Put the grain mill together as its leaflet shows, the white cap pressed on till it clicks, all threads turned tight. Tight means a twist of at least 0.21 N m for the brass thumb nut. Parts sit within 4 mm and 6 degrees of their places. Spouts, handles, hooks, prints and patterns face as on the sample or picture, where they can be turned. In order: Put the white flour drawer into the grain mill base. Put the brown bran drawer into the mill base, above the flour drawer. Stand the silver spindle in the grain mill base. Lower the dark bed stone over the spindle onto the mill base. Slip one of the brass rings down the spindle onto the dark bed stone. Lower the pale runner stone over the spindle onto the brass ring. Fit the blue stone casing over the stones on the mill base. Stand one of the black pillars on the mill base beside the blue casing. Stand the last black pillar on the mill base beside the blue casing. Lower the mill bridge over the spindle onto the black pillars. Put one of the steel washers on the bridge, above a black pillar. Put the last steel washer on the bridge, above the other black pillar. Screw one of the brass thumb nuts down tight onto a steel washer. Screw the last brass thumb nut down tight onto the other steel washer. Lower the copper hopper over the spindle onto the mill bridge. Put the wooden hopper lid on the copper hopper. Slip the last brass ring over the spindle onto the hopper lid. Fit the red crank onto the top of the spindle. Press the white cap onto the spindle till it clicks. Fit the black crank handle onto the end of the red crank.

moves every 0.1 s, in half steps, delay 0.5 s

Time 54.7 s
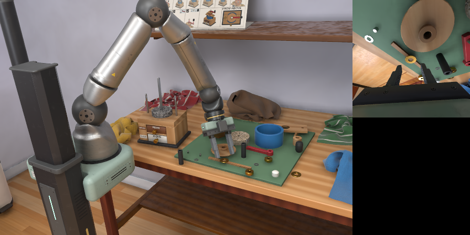C523 R536655509515589457594501535048e485525512

hold
hold
hold
hold
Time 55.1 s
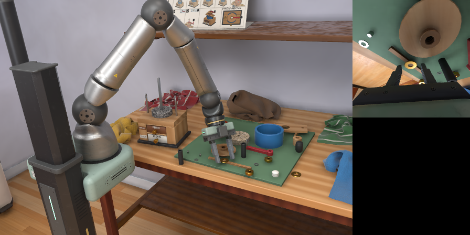C523 R536659509516589458594500535048e487527513

hold
R501488498
R501474498
R500464500
R497456503
R484440516500504500500
